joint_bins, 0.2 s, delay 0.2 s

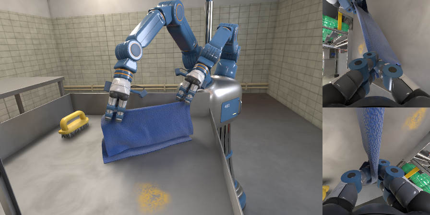R joints 55 28 -18 78 13 26 -57, 271 -781 1065, 24 -46 -85, 87 -29 40, 0, tips 0 -13 116, 16 7 119, -17 7 119. L joints -62 80 0 50 21 21 -8, 329 -534 1081, 11 -76 -64, -58 48 -66, 0, tips 0 3 115, 17 -5 118, -20 -10 120. Torso joints 253. Camera 812 -989 1275, -77 56 -32, 60 80 -4

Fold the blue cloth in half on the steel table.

127 135 128 118 128 131 131 0 128 128 128 128 128 128 128 128 128 129 140 125 104 127 139 131 0 128 128 128 128 128 128 128 128 128 128
